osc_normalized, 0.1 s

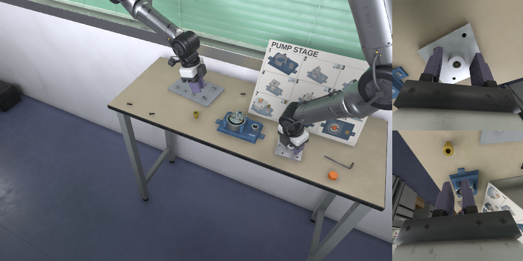R -8 -89 150, -8 24 -97, -97 -25 2, 17. L -101 291 27, -28 9 -96, 28 96 0, 50. Base. Camera 624 460 798, -51 -45 -73, -66 75 0

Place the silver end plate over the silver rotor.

[0.000, 0.000, 0.000, 0.000, 0.000, 0.000, 0.64, 0.000, 0.000, 0.000, 0.000, 0.000, 0.000, 0.80, 0.000, 0.000, 0.000]
